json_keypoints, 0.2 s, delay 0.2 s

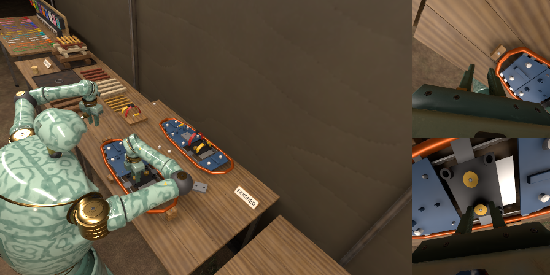R 414 -33 877, 0 0 -100, -19 -98 0, 33. L 453 370 953, 0 1 -100, 34 -94 -1, 29. Base. Camera -77 -744 1829, 64 45 -62, 65 -75 12
{"right": {"points": [414.0, -32.2, 996.5, 419.1, -6.4, 876.5, 409.2, -58.7, 876.6]}, "left": {"points": [452.9, 369.1, 1072.6, 460.8, 346.7, 952.4, 444.2, 393.1, 952.8]}, "base": [0.0, 0.0, 0.000]}

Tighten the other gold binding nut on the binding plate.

{"right": {"points": [413.8, -32.2, 997.1, 396.8, -11.9, 877.1, 431.2, -52.5, 877.1]}, "left": {"points": [452.9, 369.0, 1072.7, 460.9, 346.7, 952.5, 444.3, 393.1, 952.9]}, "base": [0.0, -0.2, -0.001]}
